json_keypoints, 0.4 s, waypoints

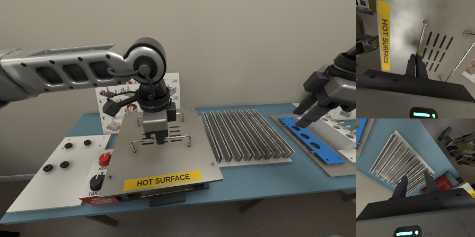R 318 -380 1132, 9 0 -100, -81 58 -7, 43. L 342 9 1076, 0 0 -100, 100 -1 0, 5. Base. Head -8 42. Camera 123 -12 1346, 74 -10 -67, -14 -99 0
{"right": {"points": [307.9, -379.3, 1251.5, 344.1, -397.9, 1134.3, 292.7, -361.4, 1129.6]}, "left": {"points": [341.3, 8.9, 1195.5, 354.2, 8.4, 1075.6, 329.5, 8.6, 1075.5]}, "base": [0.0, 0.0, 0.000], "head": [-0.140, 0.733]}

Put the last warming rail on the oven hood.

{"right": {"points": [307.8, -379.2, 1251.5, 344.0, -397.8, 1134.3, 292.7, -361.3, 1129.6]}, "left": {"points": [342.2, 11.0, 1190.9, 351.7, 10.7, 1070.8, 331.7, 10.9, 1070.9]}, "base": [-0.1, 0.0, 0.000], "head": [-0.138, 0.730]}
